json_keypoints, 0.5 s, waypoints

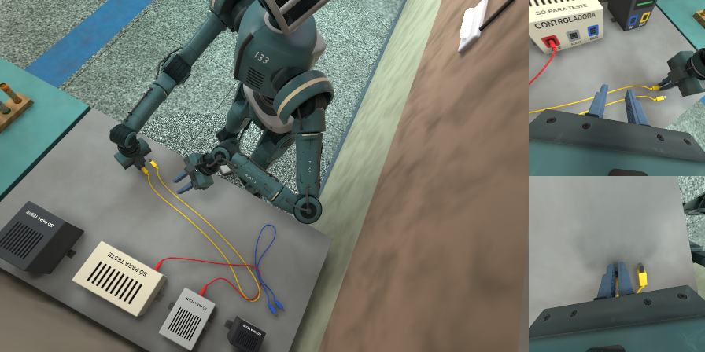R 550 22 15, -2 5 -100, -96 -28 1, 7. L 464 210 151, 72 -7 -69, -10 -99 0, 31. Base. Camera 528 556 1091, -33 -24 -91, -85 49 18
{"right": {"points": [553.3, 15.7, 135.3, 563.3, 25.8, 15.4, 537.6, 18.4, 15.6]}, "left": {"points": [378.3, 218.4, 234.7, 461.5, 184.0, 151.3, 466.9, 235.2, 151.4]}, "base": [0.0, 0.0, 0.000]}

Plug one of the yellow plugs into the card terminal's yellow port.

{"right": {"points": [538.0, 8.8, 171.9, 556.6, 38.0, 56.5, 538.6, 29.1, 53.2]}, "left": {"points": [413.4, 227.1, 250.9, 473.4, 164.1, 164.3, 480.9, 212.8, 149.4]}, "base": [0.1, 0.1, 0.000]}
